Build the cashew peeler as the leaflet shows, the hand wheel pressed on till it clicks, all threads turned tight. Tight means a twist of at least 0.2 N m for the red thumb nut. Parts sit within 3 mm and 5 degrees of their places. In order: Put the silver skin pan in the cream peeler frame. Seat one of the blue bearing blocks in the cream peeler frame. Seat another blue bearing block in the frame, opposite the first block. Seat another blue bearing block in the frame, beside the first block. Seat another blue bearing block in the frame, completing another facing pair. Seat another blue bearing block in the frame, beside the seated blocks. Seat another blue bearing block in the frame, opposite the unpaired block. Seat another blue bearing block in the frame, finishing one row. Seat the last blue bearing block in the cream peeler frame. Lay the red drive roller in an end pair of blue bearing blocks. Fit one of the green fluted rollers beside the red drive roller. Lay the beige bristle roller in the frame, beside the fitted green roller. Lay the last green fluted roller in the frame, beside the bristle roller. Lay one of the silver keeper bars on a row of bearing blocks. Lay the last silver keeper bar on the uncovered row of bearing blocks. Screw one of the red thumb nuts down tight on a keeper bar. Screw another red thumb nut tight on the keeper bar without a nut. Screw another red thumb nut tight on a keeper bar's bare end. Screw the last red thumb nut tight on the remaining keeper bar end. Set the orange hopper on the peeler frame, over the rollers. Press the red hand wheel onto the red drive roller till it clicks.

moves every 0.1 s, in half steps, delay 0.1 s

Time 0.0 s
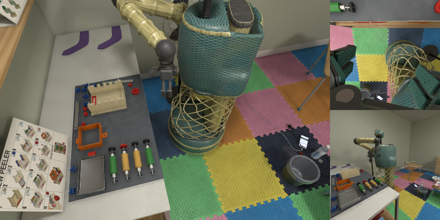C553 R496683422500600500505500600112e436617527

hold
B500500502
B500500506
B500500511
B500500517
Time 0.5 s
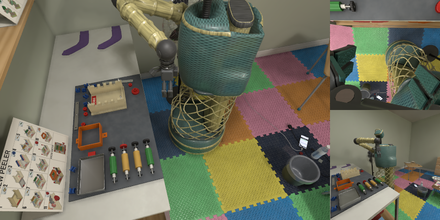C553 R497683422500600500504500600112e435617526

B500500523
R502500499 B500500528
B500500534
B500500539
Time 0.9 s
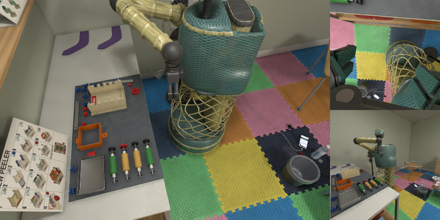C553 R505683416500600500495500600112e435617514

B500500544
B500500549
B500500554
B500500558
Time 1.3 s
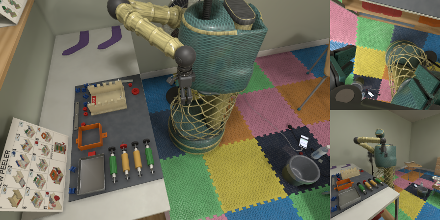C553 R518683410500600500482500598112e435617501

R502500499 B500500562
B500500565
B500500569
B500500572
